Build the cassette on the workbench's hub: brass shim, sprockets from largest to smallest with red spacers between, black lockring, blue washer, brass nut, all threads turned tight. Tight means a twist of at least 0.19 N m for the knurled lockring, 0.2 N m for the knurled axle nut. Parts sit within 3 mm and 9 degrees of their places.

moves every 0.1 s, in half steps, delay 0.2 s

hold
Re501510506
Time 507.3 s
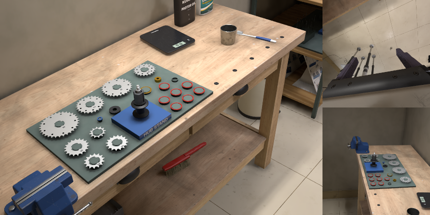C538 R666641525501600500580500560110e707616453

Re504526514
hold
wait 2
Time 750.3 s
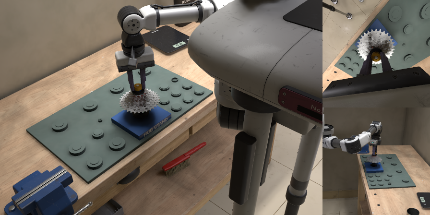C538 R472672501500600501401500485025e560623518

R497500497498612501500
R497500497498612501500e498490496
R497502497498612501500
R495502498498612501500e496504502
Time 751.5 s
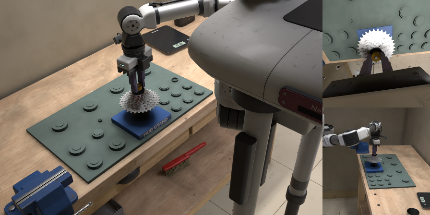C538 R472673500501600500569499572025e560614515

R496502502498612501500e501508502
R496502502500606500500e501506502
R496502502500586500500
R498502501500566500500
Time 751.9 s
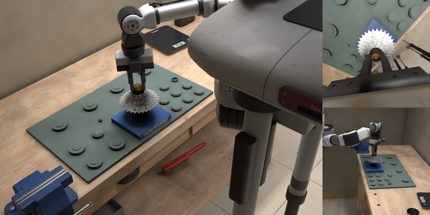C538 R472673500501600500600499498025e560614516

R499502503500550500500e501504502
R499502503500536500500e499522509
R498502501500524500500
R498500501500516500500
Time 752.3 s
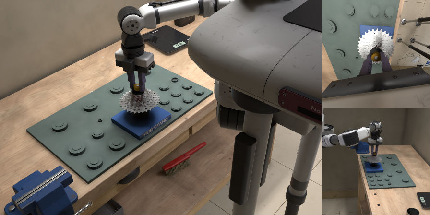C538 R472673500500600500586500449025e560614515

hold
R498500501501504502500
hold
hold
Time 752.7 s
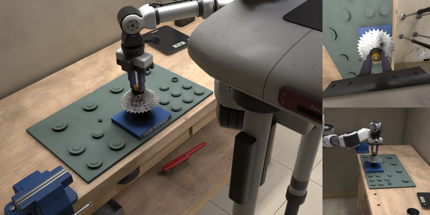C538 R472673500500600500580500439025e560615516

R498500501500510500500
R498500501500516500500
R498500501500516500500
R499500503500512500500
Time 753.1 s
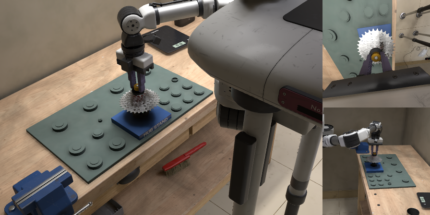C538 R472673500500600500577500436025e560615516

hold
hold
R498500501501514502500
R498500501501524502500
